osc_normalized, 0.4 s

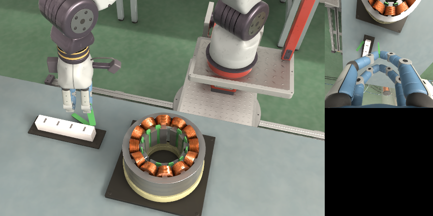R 760 -328 236, 4 -9 -100, 96 29 1, 0, tips 18 -5 145, 18 8 145, -18 5 145, -18 -4 145. Base. Camera 1202 -41 856, -60 -13 -79, -23 97 1

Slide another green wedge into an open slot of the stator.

[0.088, 0.477, 0.000, 0.012, -0.003, -0.744, 1.00, 0.000, 0.000, 0.000, 0.000, 0.000, 0.000, 0.000, 0.000, 0.000, 0.000, 0.000, 0.000, 0.000, 0.000, 0.000]
